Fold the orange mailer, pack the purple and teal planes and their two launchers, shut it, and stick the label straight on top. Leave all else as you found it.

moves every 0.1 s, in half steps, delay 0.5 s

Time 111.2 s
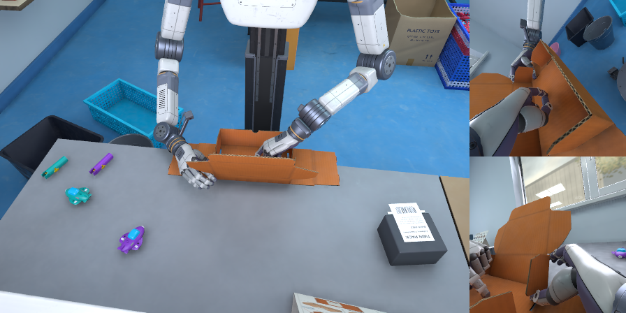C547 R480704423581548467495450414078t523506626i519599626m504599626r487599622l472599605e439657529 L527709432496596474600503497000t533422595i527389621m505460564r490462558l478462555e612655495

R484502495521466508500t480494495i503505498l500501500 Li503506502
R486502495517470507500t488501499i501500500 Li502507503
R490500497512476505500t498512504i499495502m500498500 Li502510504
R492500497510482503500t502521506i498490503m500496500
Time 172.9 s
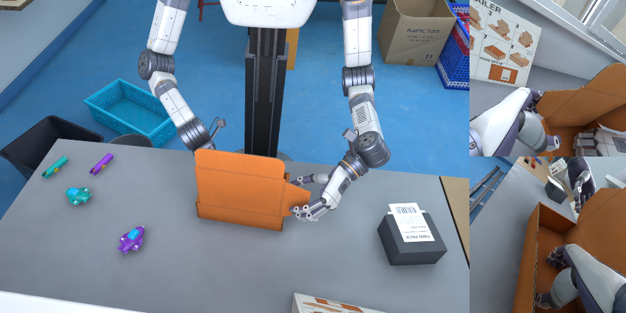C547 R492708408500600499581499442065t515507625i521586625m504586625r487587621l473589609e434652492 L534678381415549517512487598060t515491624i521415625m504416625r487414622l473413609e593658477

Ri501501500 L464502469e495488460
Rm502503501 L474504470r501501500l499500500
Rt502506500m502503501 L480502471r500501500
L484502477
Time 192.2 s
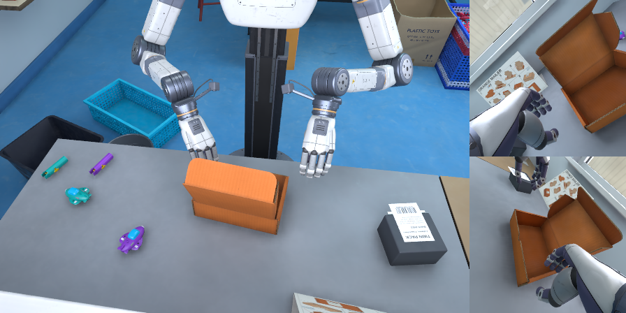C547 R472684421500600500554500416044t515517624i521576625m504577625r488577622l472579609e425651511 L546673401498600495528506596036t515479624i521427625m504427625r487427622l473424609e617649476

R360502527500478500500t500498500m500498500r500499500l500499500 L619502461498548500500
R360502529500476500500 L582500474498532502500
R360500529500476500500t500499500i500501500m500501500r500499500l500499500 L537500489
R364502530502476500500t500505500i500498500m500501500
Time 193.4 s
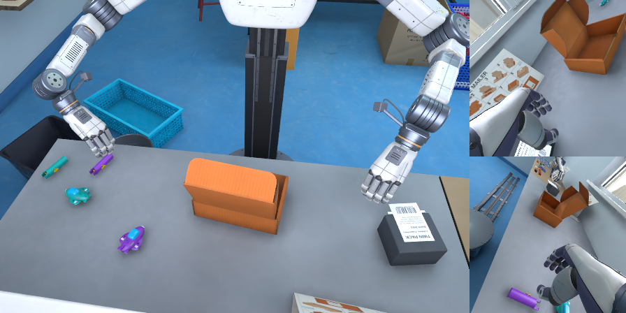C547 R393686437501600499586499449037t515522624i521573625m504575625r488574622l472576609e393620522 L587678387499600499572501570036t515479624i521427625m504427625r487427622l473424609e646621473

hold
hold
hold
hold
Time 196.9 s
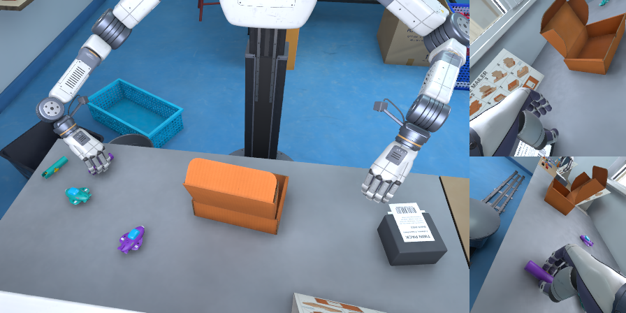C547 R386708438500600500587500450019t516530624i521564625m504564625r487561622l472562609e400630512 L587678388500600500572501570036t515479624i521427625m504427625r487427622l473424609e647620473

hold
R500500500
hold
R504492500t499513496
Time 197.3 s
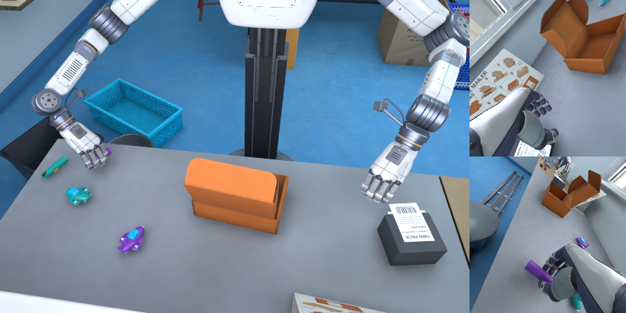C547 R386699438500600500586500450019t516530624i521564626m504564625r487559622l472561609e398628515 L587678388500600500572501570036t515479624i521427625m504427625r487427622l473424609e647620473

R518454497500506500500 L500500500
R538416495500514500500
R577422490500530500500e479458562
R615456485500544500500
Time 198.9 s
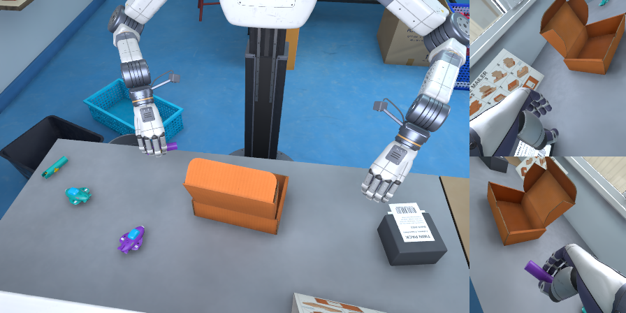C547 R445682430500600501528500404019t515530624i521564626m503564625r487560622l472561609e406636530 L587678388500600500572501570036t515479624i521427625m504427625r487427622l473424609e647620473

R608540440517530507500e565502379
R578572442512522505500e518486394
R537594459508514503500e485482433
R510592477e477486468
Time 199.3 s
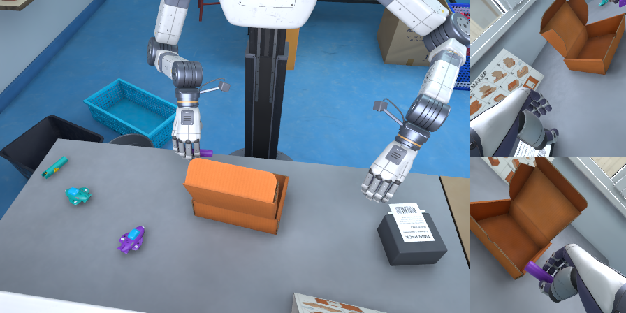C547 R472681423500600504493504400019t515530624i520564626m503564625r487560622l472561609e435656519 L587678388500600500572501570036t515479624i521427625m504427625r487427622l473424609e647620473

R495576492
R496560498
R498542500
R500530500t499510497i500494498m501498499
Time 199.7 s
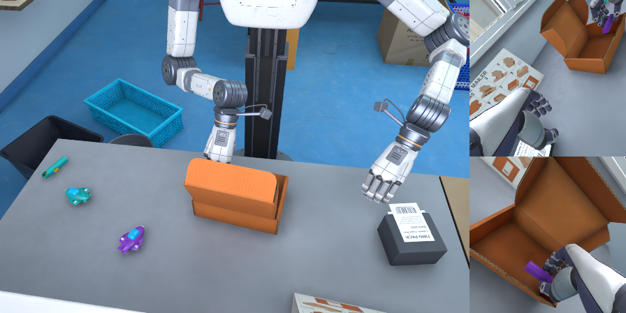C547 R491690413497599514474513404019t515530624i520564626m503564625r487560622l472561609e451659497 L587678388500600500572501570036t515479624i521427625m504427625r487427622l473424609e647620473

Rt500503500i500498500m500499500r500499500
R498506502t500499500i500501500m500501500r500501500l500501500
Rt500497500i500504500m499503500r500503500l500504500
Rt500496500i500505500m500505500r500504500l500506500
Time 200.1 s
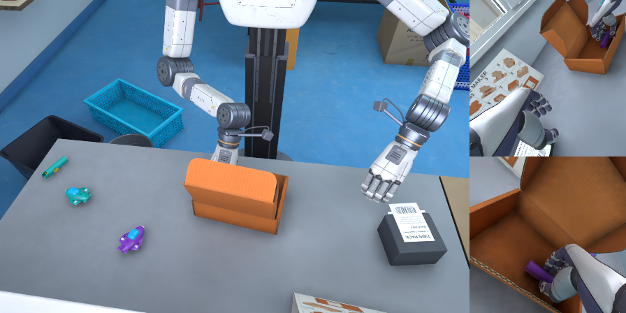C547 R491704411497599515472514405019t515530624i520564626m503564625r487560622l472561609e449657493 L587678388500600500572501570036t515479624i521427625m504427625r487427622l473424609e647620473

Rt500495500i500506500m500505500r500509500l500510500
Rt500497500r500508500l500508500
hold
R500498500l500502500
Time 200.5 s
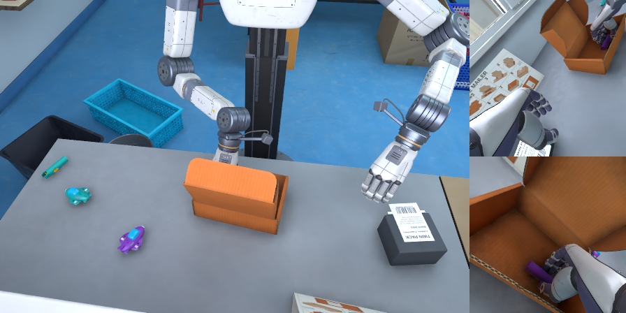C547 R491707411497599515472514405022t515528624i521565626m504565625r487561622l473561609e449658494 L587678388500600500572501570036t515479624i521427625m504427625r487427622l473424609e647620473

R500486500i501502500
R500466500i501501500
R500438500i500499500
R502416506
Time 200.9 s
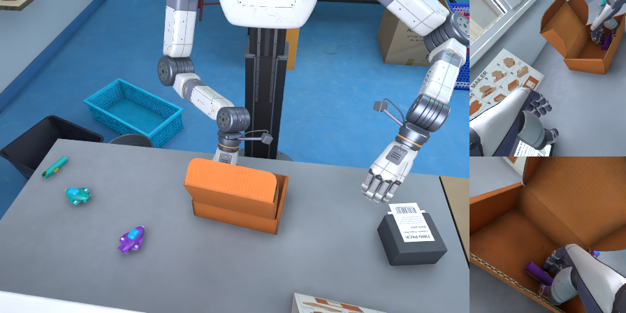C547 R491707411497599515472514405031t514524624i521570625m503570625r487570622l473571609e449658494 L587678388500600500572501570036t515479624i521427625m504427625r487427622l473424609e647620473

R505404516e493494485
R500408526500502500500t501499500i500501500m501501500r500501500l500501500
R457434539492518501500i500501500
R410464551486536499500m500501500r500501500l500502500
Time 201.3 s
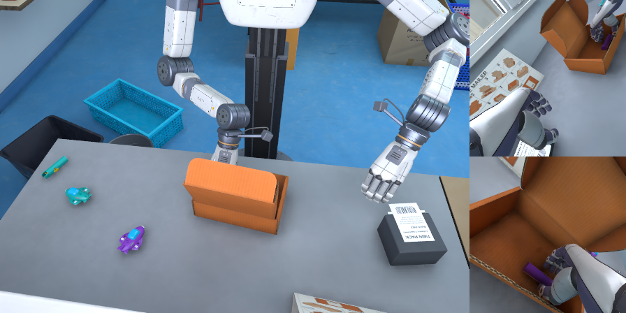C547 R491703411497599515472514405033t514523624i521572625m503570625r487571622l473572609e449658494 L587678388500600500572501570036t515479624i521427625m504427625r487427622l473424609e647620473

R374482560482550499500m500501500l500501500
R366486556482552499500t500499500r500501500e441494591
R367492544486552501500e446488576
R366498530492550503500
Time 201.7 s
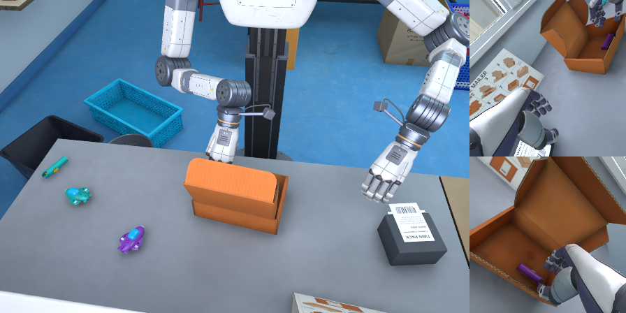C547 R491685414498599514471513405033t515523624i521571626m504571625r487571622l473573609e447657492 L587678388499600500572501570036t515479624i521427625m504427625r487427622l473424609e647620473

R361500521496552502500
R361502515498550502500i500501500m500501500l500501500
R361504513500550502500e471486520
R358506511502550502500e471486510
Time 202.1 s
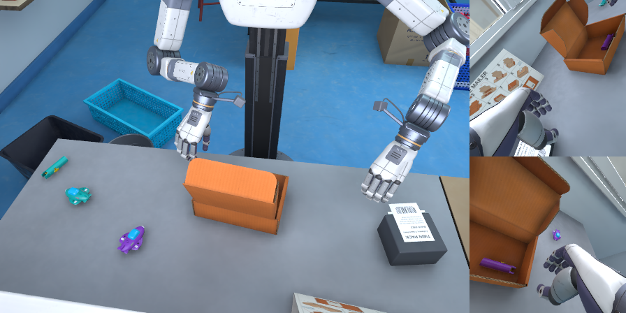C547 R468681424501600502443503418035t515522624i521571626m504572625r487572622l473574609e438657507 L587678388499600499572501570036t515479624i521427625m504427625r487427622l473424609e647620473

R360504511500550500500e476488504
R360504511500550500500t500499500r500501500e480490500
R362504511500550502500e481490491
R360504511500550502500e481488483
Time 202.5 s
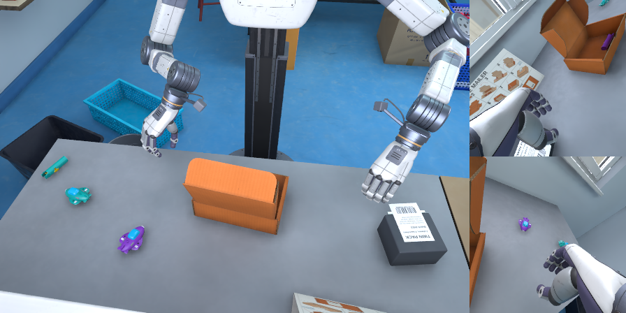C547 R445681428501600499422500438035t515522624i521572626m504572625r487572622l473574609e430654517 L587678388499600500572501570036t515479624i521427625m504427625r487427622l473424609e647620474

R360504511500550502500e480488475
R360504511500550500500i500501500
R362504511500548500500
R360502511500548502500
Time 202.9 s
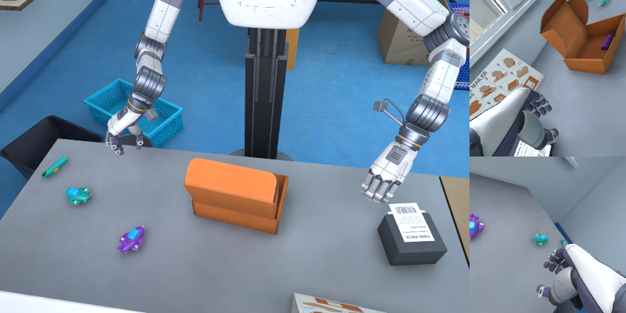C547 R415682430501600500404501471036t515521624i521572626m504573625r487573622l473575609e425652519 L587678388499600500572501570036t515479624i521427625m504427625r487427622l473424609e647621473

R360502511500548502500
R362506511500550502500m500501500l500501500e467468438
R370526510500548502500
R386544509500540502500
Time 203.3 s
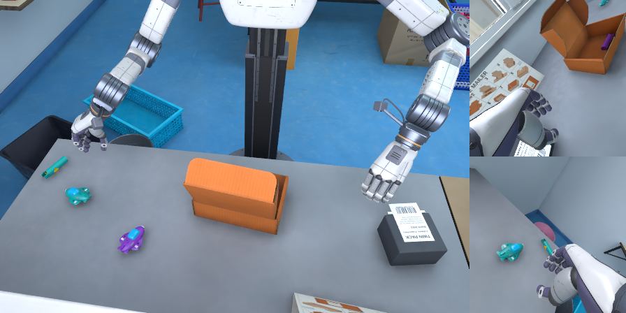C547 R388683432501600500400501504037t515521624i521573626m504573625r487573622l473575609e421650514 L587678388500600500572501570036t515479624i521427625m504427625r487427622l473424609e647620473

R430558505500524502500
R470554502500510502500
R498536498
hold
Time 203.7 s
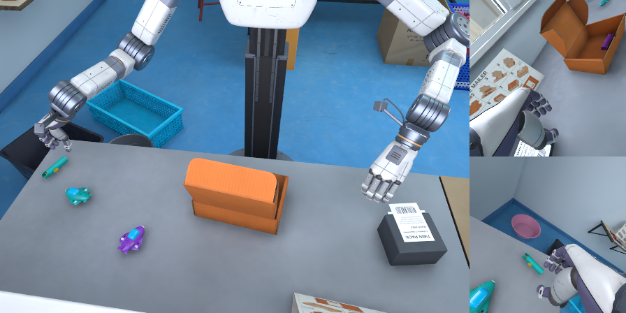C547 R364684434501600499405501532037t515521624i521573626m504573625r487573622l473575609e417646504 L587678388500600500572501570036t515479624i521427625m504427625r487427622l473424609e647620473

hold
hold
R500502500
hold
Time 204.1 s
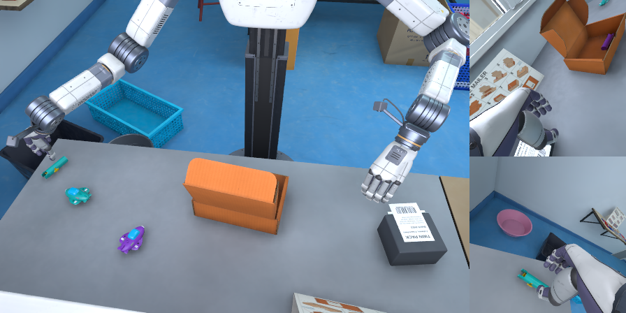C547 R349694435501600500413501550038t515521624i521573626m504574625r487573622l473576609e414641495 L587678388500600500572501570036t515479624i521427625m504427625r487427622l473424609e647620473

R500504500
R500520502
R500540502500502500500
R502554502
R500552502
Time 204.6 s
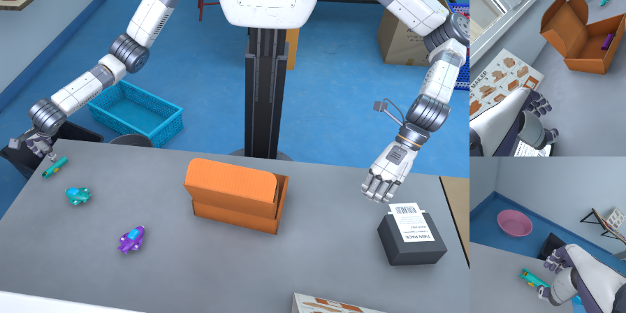C547 R349695435500600499413500550038t515521624i521573626m504574625r487573622l473576609e415642494 L587678388500600500572501570036t515479624i521427625m504427625r487427622l473424609e647620473

R500542502
R500530502
R502516500
hold
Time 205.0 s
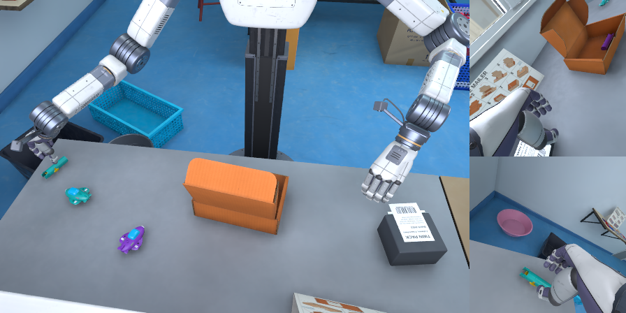C547 R349699436500600500413500550038t515521624i521573626m504574625r487573622l473576609e415642494 L587678388500600500572501570036t515479624i521427625m504427625r487427622l473424609e647620473

hold
Rt500505500i500494500m500495500r500494500l500494500
hold
Rt500505500i500494500m500495500r500494500l500495500
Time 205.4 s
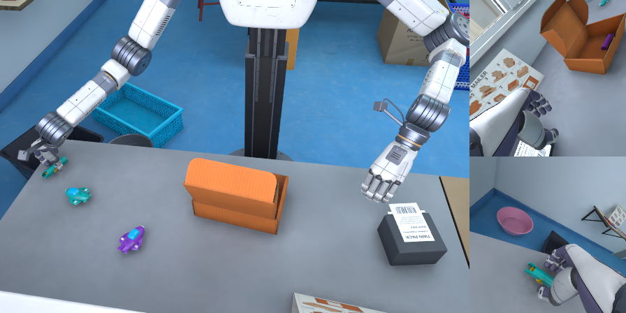C547 R349707436500600500414500550038t515521624i521573626m504574625r487573622l473576609e417642492 L587678388500600500572501570036t515479624i521427625m504427625r487427622l473424609e647620473

Rt500504500i500494500m500495500r500494499l500495500
Rt500504500i500494500m500495500r500494500l500495500
Rt500504500i500494500m500495500r500494500l500495500
Rt500499500i500499500m500495500r501495500l500496500
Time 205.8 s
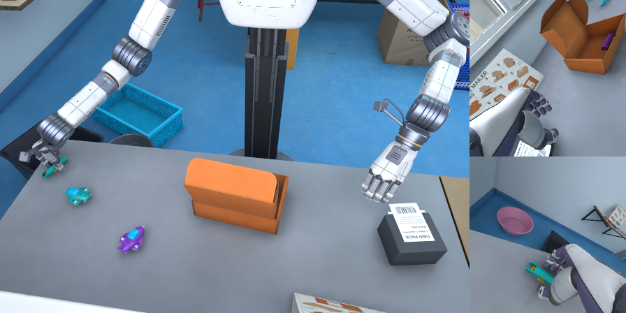C547 R349708436500600499414500550033t515523624i521570626m504571625r487570622l473573609e417642491 L587678388500600500572501570036t515479624i521427625m504427625r487427622l473424609e647620473

Rm500495500r501500499l500496500
Rm500495500l500496500
Rt500506499i500496499m500500499r500499500l500495500
Rt500512498i500493499m500499499r499500500
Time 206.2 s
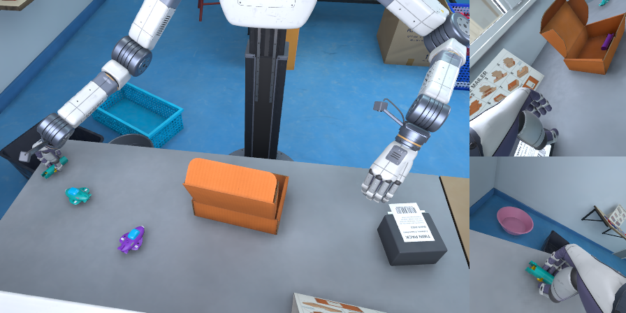C547 R349708436500600499414500550022t515527625i521564626m504565625r487563622l473566609e417642491 L587678388500600500572501570036t515479624i521427625m504427625r487427622l473424609e647620473

Rt501517496i500491498m500498499r500499500
R500498500i499491497m500496498r500498499
R500488500t501516496i499490497m500494498l500498500
R498472500
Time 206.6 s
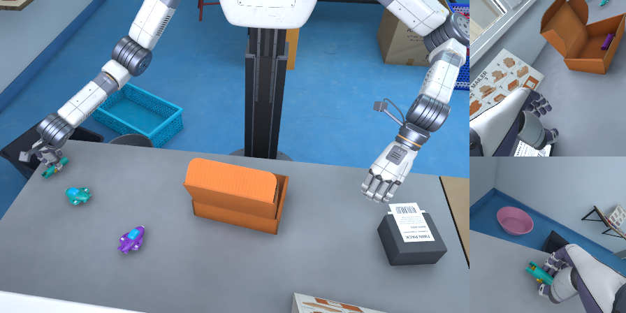C547 R349708436500600500414500550022t515525625i521563626m504561626r488562621l473561609e417642491 L587678388500600500572501570036t515479624i521427625m504427625r487427622l473424609e647620473

R498448500r500499500
R500436500
R500452500
R500478500
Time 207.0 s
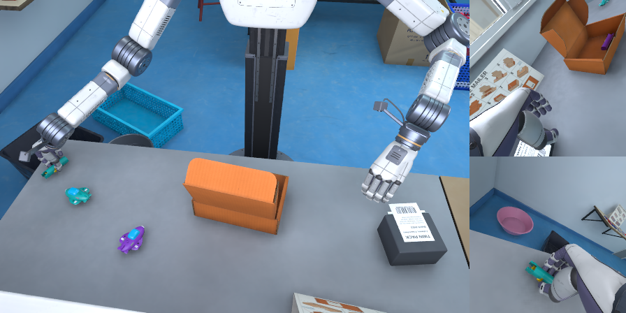C547 R349708436500600500414500550019t515528625i521562626m504562625r487561621l473558609e417642491 L587678388500600500572501570036t515479624i521427625m504427625r487427622l473424609e647620473

hold
hold
hold
R520454498500494500500e492500523
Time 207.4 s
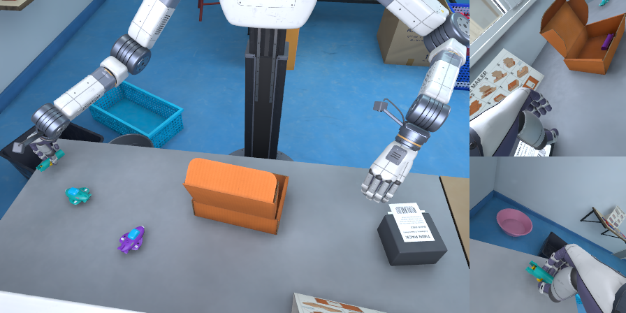C547 R349698436500600499414500550019t515528625i521562626m504561626r487561621l473556609e416642494 L587678388500600500572501570036t515479624i521427625m504427625r487427622l473424609e647620473

R544414497500484500500
R586418493500470500500
R624458491500456500500
R648488489502448500500
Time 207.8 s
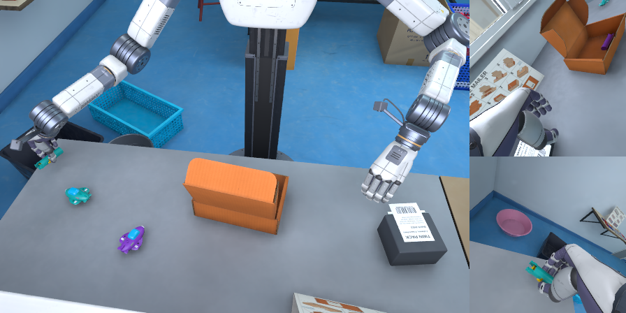C547 R349697436500600499414500550019t515528625i521562626m504561626r487561621l473556609e416642494 L587678388500600500572501570036t515479624i521427625m504427625r487427622l473424609e647620473

R653496486502446498500e531528564
R651496486500446498500e524520554
R652496488500446498500e524516546
R654498488500446498500e525516536
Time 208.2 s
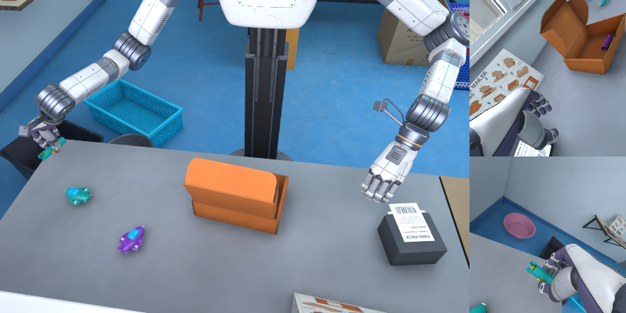C547 R360684435500600499408500539019t515528625i521562626m504561626r487561621l473556609e415643501 L587678388500600500572501570036t515479624i521427625m504427625r487427622l473424609e647620473

R651498486500446498500e522512526
R651496486500446498500e521512516
R653496486500444498500e521512508
R653496486500446500500e522512498
